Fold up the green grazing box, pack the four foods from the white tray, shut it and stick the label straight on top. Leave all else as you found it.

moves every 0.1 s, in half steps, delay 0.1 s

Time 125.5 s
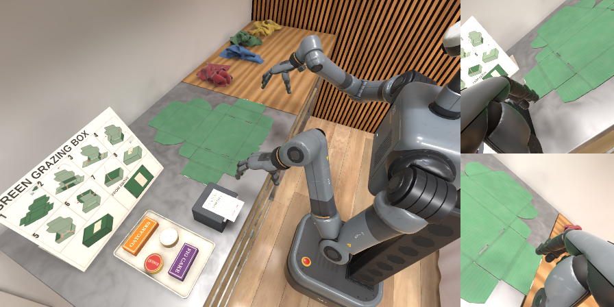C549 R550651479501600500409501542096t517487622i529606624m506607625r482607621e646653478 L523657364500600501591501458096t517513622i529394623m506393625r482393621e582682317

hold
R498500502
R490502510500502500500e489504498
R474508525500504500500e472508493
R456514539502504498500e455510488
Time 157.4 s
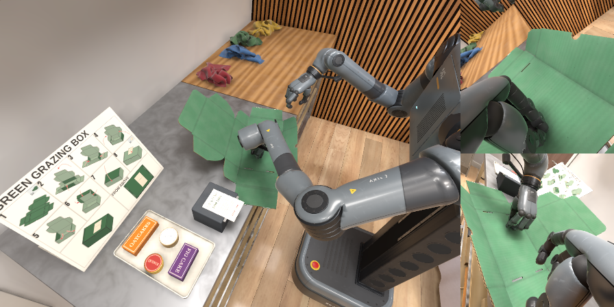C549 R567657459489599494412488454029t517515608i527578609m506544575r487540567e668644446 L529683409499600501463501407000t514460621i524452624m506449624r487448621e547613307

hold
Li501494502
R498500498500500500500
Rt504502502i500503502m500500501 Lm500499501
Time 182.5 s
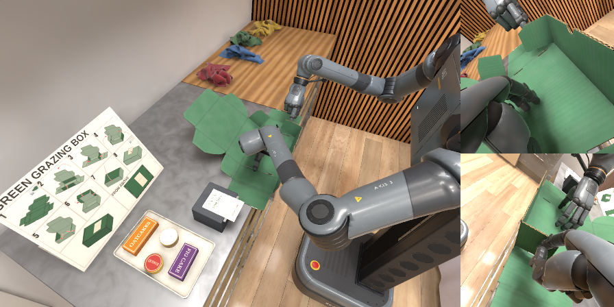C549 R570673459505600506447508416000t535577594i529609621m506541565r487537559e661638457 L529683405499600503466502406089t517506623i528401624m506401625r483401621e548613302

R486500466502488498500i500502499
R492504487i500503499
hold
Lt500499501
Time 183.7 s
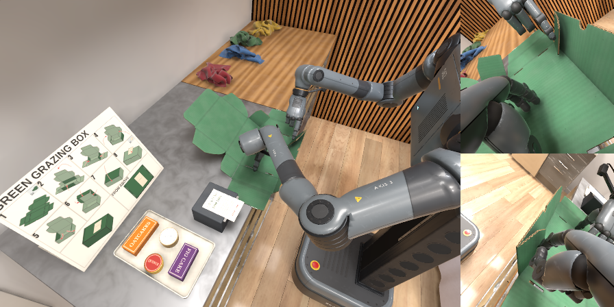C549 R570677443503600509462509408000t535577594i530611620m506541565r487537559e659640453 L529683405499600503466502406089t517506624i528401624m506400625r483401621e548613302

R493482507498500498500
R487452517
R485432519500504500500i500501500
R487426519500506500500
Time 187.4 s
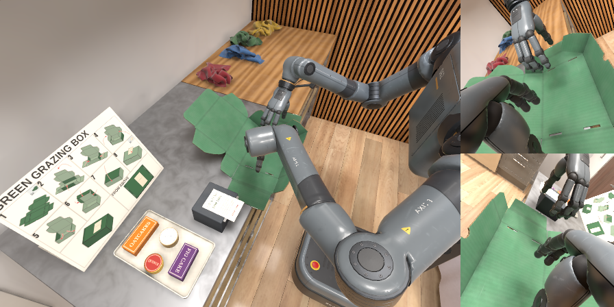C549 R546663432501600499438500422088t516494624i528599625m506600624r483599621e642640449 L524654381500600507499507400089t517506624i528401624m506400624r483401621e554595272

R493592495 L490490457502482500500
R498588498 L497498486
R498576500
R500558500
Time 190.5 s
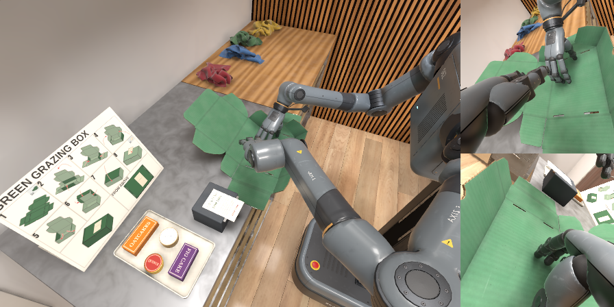C549 R543684430497600499435498424088t518494624i528599625m506599625r483599621e644643443 L522652372499600509513509401030t567403576i533360600m506352607r479362604e559588264

Rt506505501 Lt492509512i498516514m500568519r504545519
Lt486516516i497522518m500603487r508592501
Lt478518513i497524515m500585445r508593461
Lt482513507m500541442r504556439
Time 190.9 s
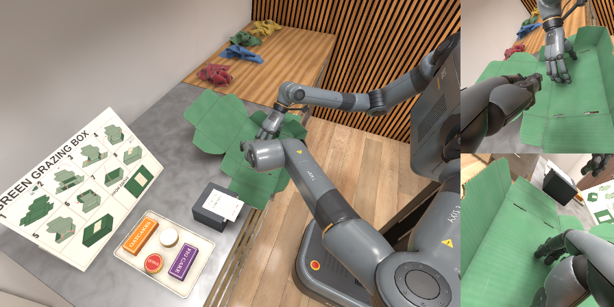C549 R543685430498600500435498424089t518494624i528599625m506600624r483599621e644643443 L522652372499600509513509401000t555407586i531373611m506419623r483407620e559588264

Rm500502502 Lt489508503i499509504
Lt496506503
Rt505505501m500501502 Lt498504503i500501501m500500497
L477512506498498500500t498502501m500500499
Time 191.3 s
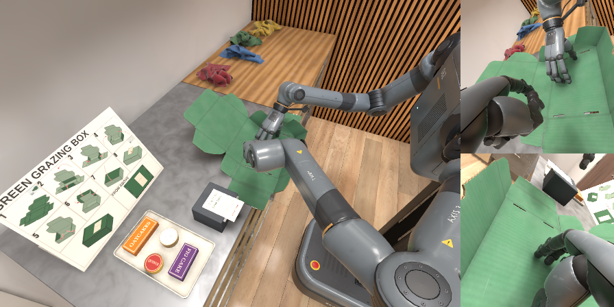C549 R543684430498600500435498424089t518494624i528599625m506600624r483599621e644643443 L522652372499600509513509401000t537421594i530390620m506460566r487463560e559588264

Rt505506501 L439530511497496505500
L407542515495496507500t499500499
L395546517496496509500t500500499
Rt505506501 L395548517494496509500
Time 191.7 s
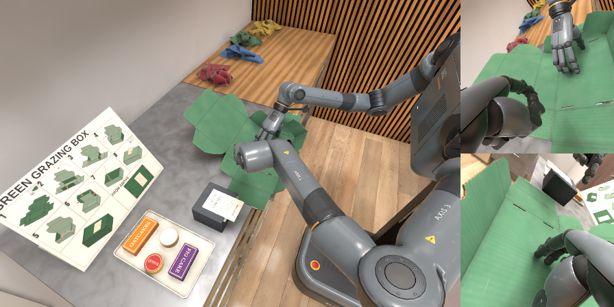C549 R543684430497600500435498424089t517494623i528599625m506600625r483599621e644643443 L508658374495600506515507401000t535423595i530390620m506460565r487463559e554596272

L395548517494496509500
L407552515496496509500
L433564512497496507500
Rt504506502 L459574508497496505500
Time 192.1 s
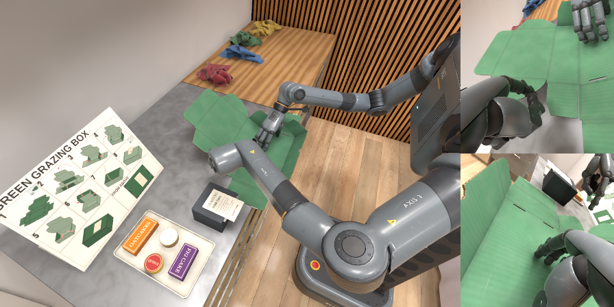C549 R543684430497600499435498424089t517494623i528599625m506600625r483599621e644643443 L488669377489599502517504402000t535423594i530390620m506460565r487463559e549603285

Rt504507502 L482582503
Rm500500501 L508566497
L533532490500500502500e513504473
L546498487502498502500
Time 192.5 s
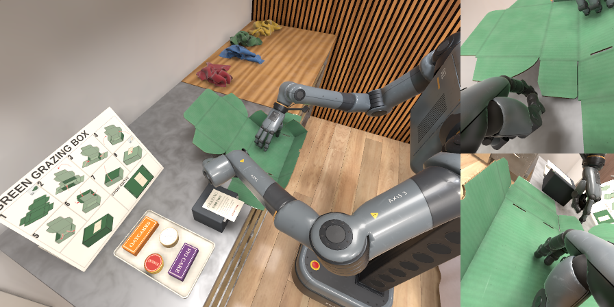C549 R543684430497600499435498424089t517494624i528599625m506600625r483599621e644644443 L487683376488599501519503402000t535423594i530390620m506460565r487463559e550608287

L553482488504496499500
L558482493504496497500
L554476504504494497500
L552474515504492497500i500501500
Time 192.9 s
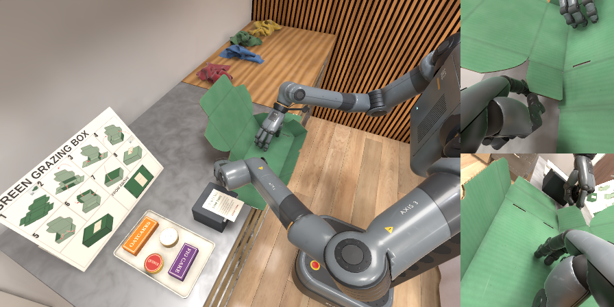C549 R543684429497600499435498424089t517493623i528599625m506599624r483599621e644644443 L496679374488599504522506403000t535423594i530390621m506460565r487463559e554606278

Rt504508502 L547474524501492496500
L541476533497490496500
L536480542493488497500i500499500
L532488551491488498500
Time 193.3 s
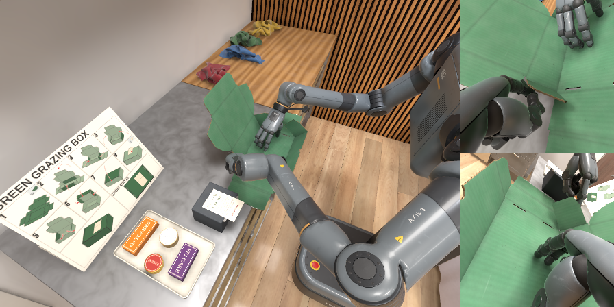C549 R543684429497600500435498424089t517494624i528599625m506600624r483599621e644644443 L507673378489599504529507405000t535423594i529392621m506460565r487463559e557608275

L527494558489488498500
Rt504508501 L521506559489488496500i500498499
L515516560489488496500
L507528558489490496500i500497499
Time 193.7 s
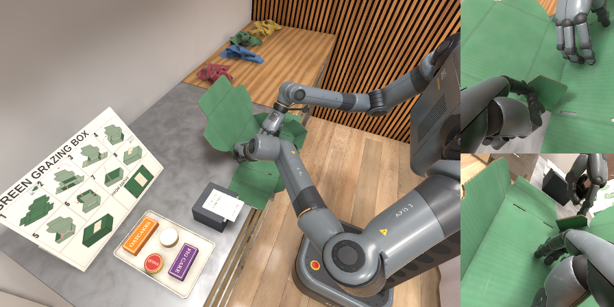C549 R543684430497600500435498424089t517494624i528599625m506600624r483599621e644644443 L514671389491600496538500408000t535423594i529392621m506460565r487463559e555614284

L495538552491494498500i500497499
Rm500499502 L488536537
L491520520498500500500
L496490503
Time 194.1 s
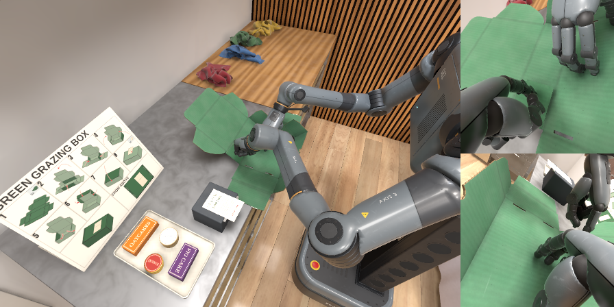C549 R543684430498600500435498424089t517494623i528599625m506600624r483599621e644644443 L514677399494599490543493410000t535423594i530389620m506460565r487463559e553619296

L501452492
Rm500498501 L501422486
Rt503508502 L504406479502500500500i500501500
L513420463504506499500e496456446
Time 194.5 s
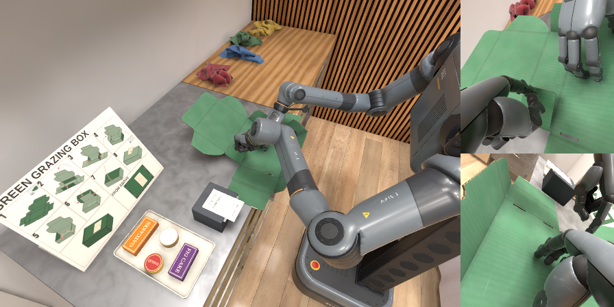C549 R543684430497600499435498424089t517494623i528599625m506600625r483599621e644644443 L515668398493599490543494410000t535423594i530389620m506460565r487463559e552616294

L531460437506514497500
L544496417505520495500
L550516407505524493500
Rt503509502 L550524407505524493500
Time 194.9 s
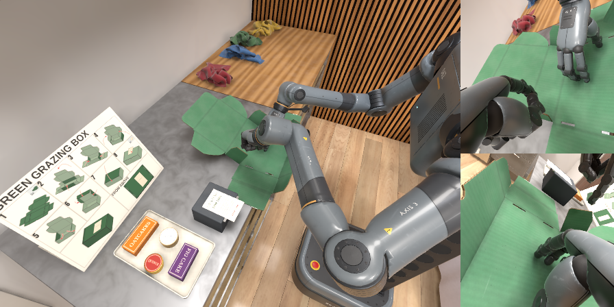C549 R543684430498600499435498424089t517494624i528599625m506600624r483599621e644644443 L521657385493600494535497406000t535423594i530390620m506460565r487463559e555608278

L550528407505524495500
L550528407505524495500
Rm500498502 L550526407505524493500
L550526407505524493500
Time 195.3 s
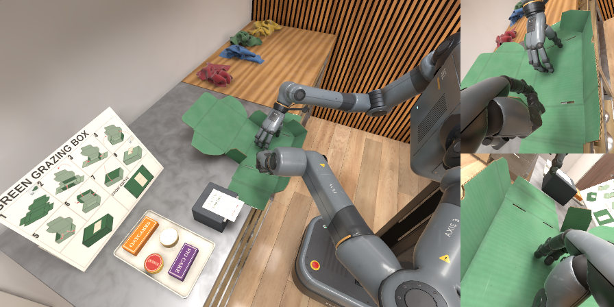C549 R543684429498600500434498424089t517494624i528599625m506600624r483599621e644644443 L533662366495600500517501402000t535423594i530390620m506460565r487463559e566594259

L550528407505524495500
L546536416505520495500
L535556435503516495500
Rm500497501 L521574460501512496500
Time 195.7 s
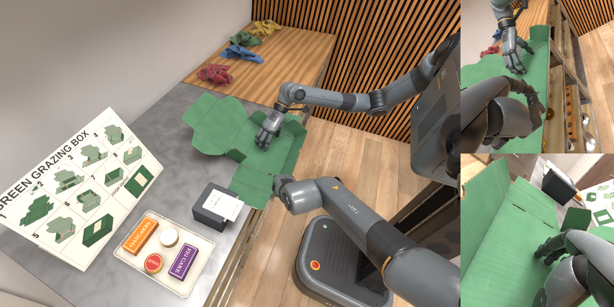C549 R543684430497600499434498425088t517494624i528599625m506600625r483599621e644644443 L545668347498600505501505400000t535423594i530390620m506460565r487463559e574573252

Rt504508501 L510588488
L503574518
L505534550
L494496558
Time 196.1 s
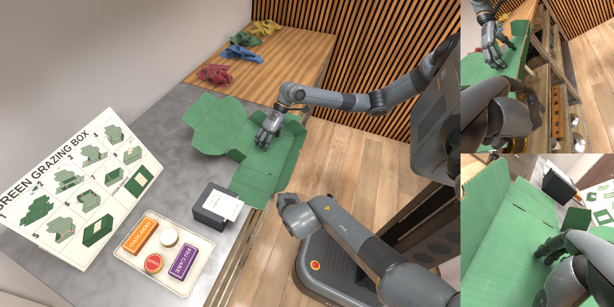C549 R543684429497600500434498424089t517493623i528599625m506599624r483599621e644644443 L548683343501600506496506400000t535423594i530390620m506460565r487463559e574584252

L473478542498502500500
L454472525498504500500
Rt504509502 L447472524496508501500i500501501
L451472529494512499500
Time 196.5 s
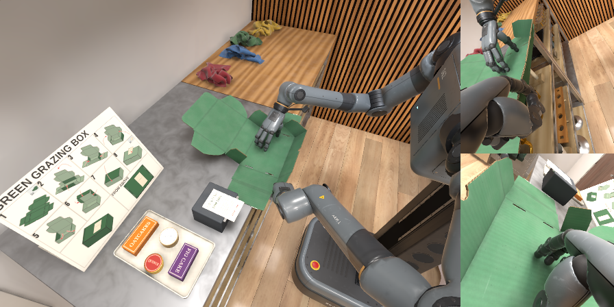C549 R543684430498600500435498424089t517494623i528599625m506600624r483599621e644644443 L544680352500600505494505400000t535423594i530390620m506460565r487463559e571590255

Rt504510502 L456474537492512499500
Rm500497502 L461476544492514501500i500499500
L468478549492514501500
L478480555492516499500i500498499e462522546
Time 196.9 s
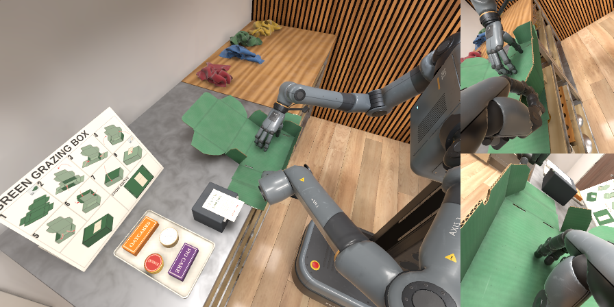C549 R543684429497600500435498424089t517494623i528599625m506600624r483599621e644644443 L534674360499600499483499401000t535423594i529391621m506460565r487463559e562596263

L489484559492516501500e460518550
L501488561492516501500e466522549
L511496559494516501500i500497499
Rt504511503 L513500548496514501500i500497499
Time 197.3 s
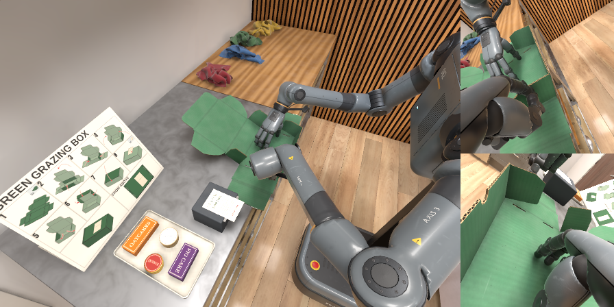C549 R543684429497600499435498424089t517494623i528599625m506600625r483599621e644644443 L533671370498600493473493404000t535423594i529391621m506460565r487463559e556599271

L507502527
Rt504511502m500496501 Li500498499
hold
Rt503506501m500497501 Li500498499
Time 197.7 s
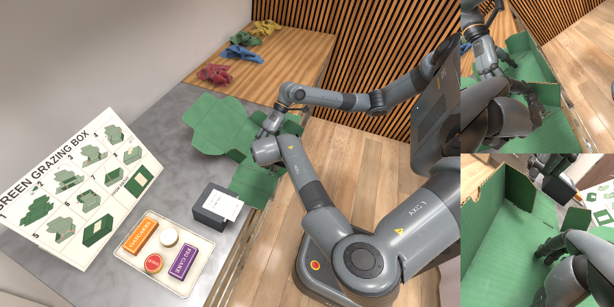C549 R543684430497600499435498424088t517494624i528599625m506600625r483599621e644643443 L535670376497600492467491406000t535423594i530390621m506460565r487463559e554602276

Rt501506501i500497500
Rt500506502m500498501
Rt500505501i500498500 L502506510500504500500
Rt500504501i500501500 L517514527500512500500
